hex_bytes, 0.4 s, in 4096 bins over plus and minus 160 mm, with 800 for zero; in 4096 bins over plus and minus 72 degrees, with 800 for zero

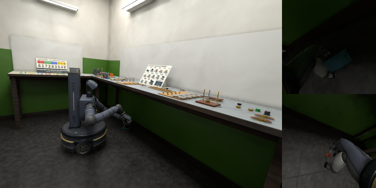R -101 611 1317, 0 100 0, 98 0 18, 5, tips 18 31 106, 18 59 108, 6 44 68, -10 41 61, -22 40 55. L -182 985 2025, 1 100 1, -41 1 -91, 71, tips 14 -4 124, 24 -90 125, 6 -90 125, -10 -40 66, -22 -39 59. Base. Camera 1025, 2 19 98, 100 -8 0

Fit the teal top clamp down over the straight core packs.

800800800800800800FA58008008008008008008008008008008008008008008008008018E080080080040B800800800800800800800800800800800800800800800800800800
